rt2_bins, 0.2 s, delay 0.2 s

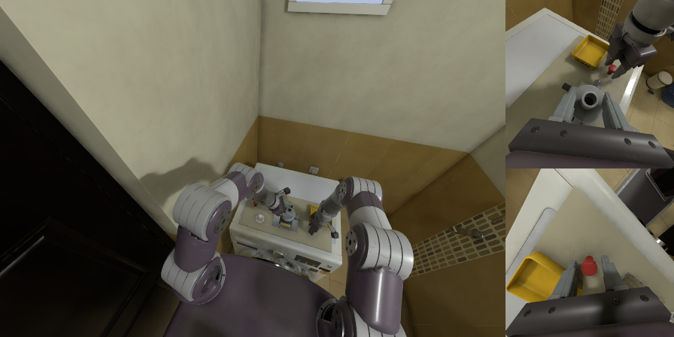R 443 -176 41, 0 0 -100, -79 61 0, 42. L 459 -23 132, 26 -65 -71, -92 -39 1, 48. Base. Camera -3 24 915, 64 21 -74, 31 -95 0

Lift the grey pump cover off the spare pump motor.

0 128 127 151 128 128 128 140 128 128 128 128 128 128 188 128 128 128
